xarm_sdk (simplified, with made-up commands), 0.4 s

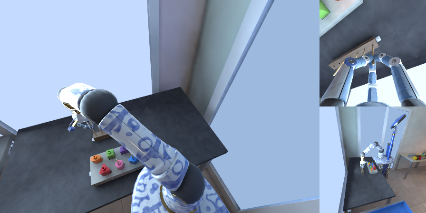R 572 281 142, 0 0 -100, 91 41 0, 0, tips 0 -7 146, 8 5 146, -7 3 146. Base. Camera 10 116 802, 59 -30 -75, -45 -89 0
arm.set_servo_cartesian([571.8, 281.4, 142.4, 179.8, 0.0, 114.4])
arm.set_gripper_position(2)
arm.move_thumb(0.0, -7.3, 145.8)
arm.move_index(8.5, 4.5, 146.1)
arm.move_middle(-7.0, 3.3, 146.3)
base.move(0.0, 0.0, 0.0)

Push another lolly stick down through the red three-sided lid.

arm.set_servo_cartesian([522.2, 278.7, 198.2, 179.9, 0.1, 114.4])
arm.set_gripper_position(0)
arm.move_thumb(0.0, 0.1, 141.7)
arm.move_index(-3.0, -1.9, 139.8)
arm.move_middle(3.6, -2.0, 140.0)
base.move(0.0, -0.1, 0.0)
